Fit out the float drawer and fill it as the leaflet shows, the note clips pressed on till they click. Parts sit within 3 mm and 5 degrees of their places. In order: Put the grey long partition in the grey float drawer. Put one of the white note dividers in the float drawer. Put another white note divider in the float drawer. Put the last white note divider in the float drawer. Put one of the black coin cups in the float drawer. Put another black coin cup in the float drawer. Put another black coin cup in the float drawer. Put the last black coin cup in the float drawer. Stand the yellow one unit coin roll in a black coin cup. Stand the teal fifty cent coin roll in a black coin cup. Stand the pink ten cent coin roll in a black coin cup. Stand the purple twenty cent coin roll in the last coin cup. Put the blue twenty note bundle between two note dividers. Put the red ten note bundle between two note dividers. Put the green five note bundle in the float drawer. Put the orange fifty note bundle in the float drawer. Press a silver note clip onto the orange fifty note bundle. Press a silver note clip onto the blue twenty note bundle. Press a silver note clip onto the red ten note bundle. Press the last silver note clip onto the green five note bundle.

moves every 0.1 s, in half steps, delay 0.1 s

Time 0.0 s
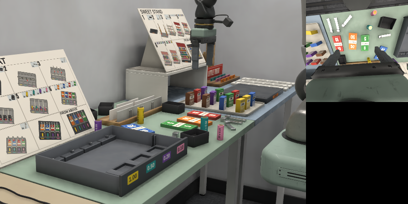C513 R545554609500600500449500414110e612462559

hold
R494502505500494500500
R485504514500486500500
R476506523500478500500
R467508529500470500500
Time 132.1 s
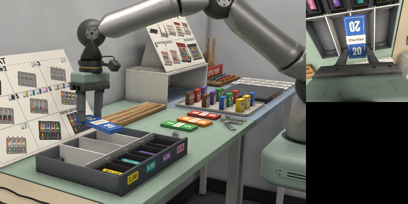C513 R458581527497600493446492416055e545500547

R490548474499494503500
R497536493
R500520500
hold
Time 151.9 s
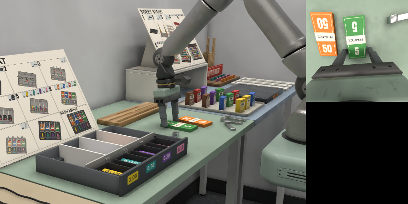C513 R519605610513599491446500416068e570484587

R500500500500500500460
R500500500500500500460
R500500500500500500490
R500500500500500500490
R500500500500500500490
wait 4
R500492500
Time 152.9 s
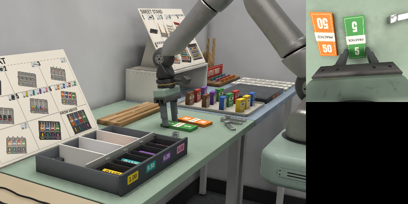C513 R519605610513599491446500416055e570485587

R497480499
R490452489503498501500
R479426475504498503500
R464428453504498505500
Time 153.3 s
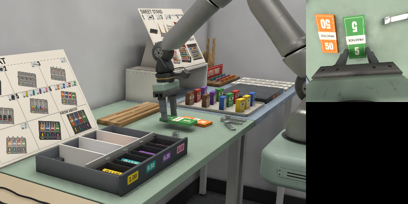C513 R517598608512599493446501416055e572482585

R451444435504498505500
R440460422504498503500
R437472420504498503500
R436484418504498505500
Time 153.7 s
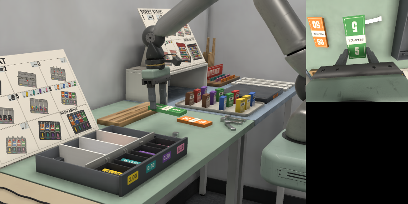C513 R506586593509599496447502415055e574478576

R435490416504498505500
R435494416504498505500
R435498416504498505500
R435500416504498505500
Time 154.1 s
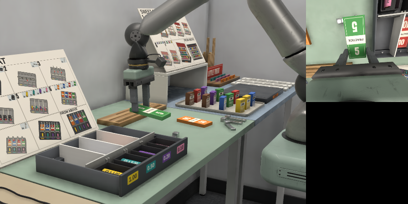C513 R491584574506600500449503414055e567480568

R436504418504498505500
R445516427504500505500
R456526441504500505500
R474534468
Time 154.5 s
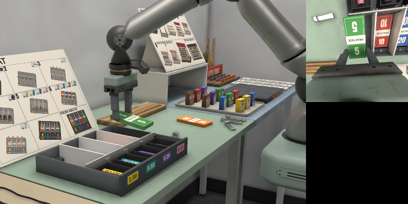C513 R478586557503600504449505414055e558486560

R492532493
R501520502
hold
hold
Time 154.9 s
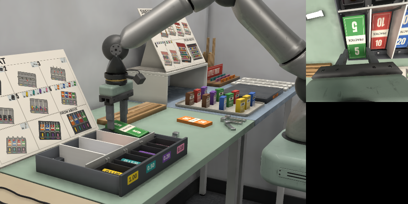C513 R476592555502600505449505414055e554490558

hold
R502500499
R502504499
R504508498
R504510498
R504508498
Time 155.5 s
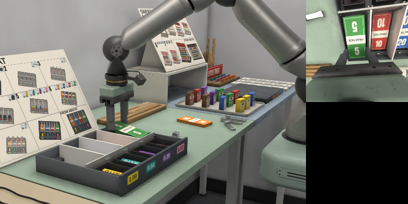C513 R476593554503600505449505414055e554490558

R503504496
R501504497
R500508500498500501500
R500510500496500502500
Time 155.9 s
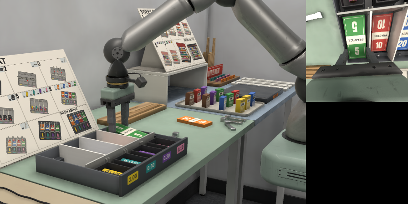C513 R477594554502600505449505414055e554490557

R500510500495500503500
R500510500495500503500
R500510500496500502500
R500510500
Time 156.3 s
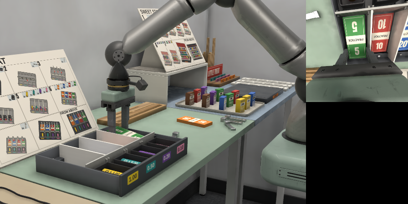C513 R477597554501600501449501414055e553491559

R500510500498500501500
R500512500
R502512499
R502510499
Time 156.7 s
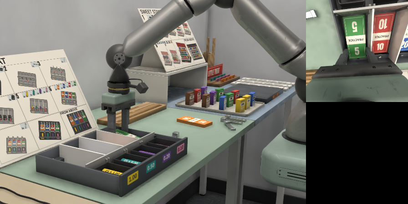C513 R477599554500600500449500414055e553491560

R500504500
hold
hold
R500500500500498500514
hold
